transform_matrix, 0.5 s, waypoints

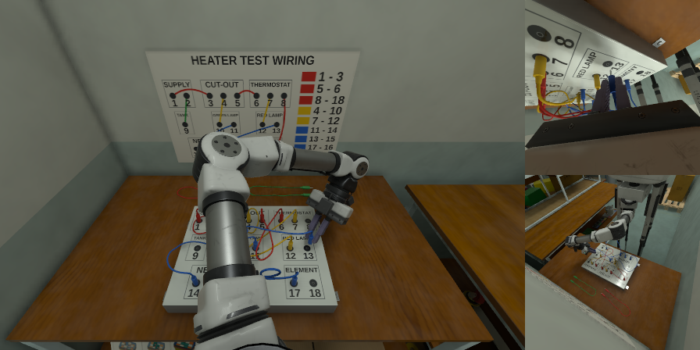R 617 -139 100, -47 44 -77, -70 -71 1, 12. Base. Head 0 39. Camera 256 0 616, 78 0 -63, 0 -100 0
matrix: 0.541 -0.700 -0.466 0.617 -0.541 -0.714 0.444 -0.139 -0.643 0.012 -0.766 0.100; gripper: 0.012
base: 0.000 0.000 0.000
head: 0.001 0.684

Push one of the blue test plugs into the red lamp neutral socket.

matrix: 0.547 -0.699 -0.460 0.617 -0.527 -0.715 0.460 -0.135 -0.650 -0.009 -0.760 0.089; gripper: 0.000
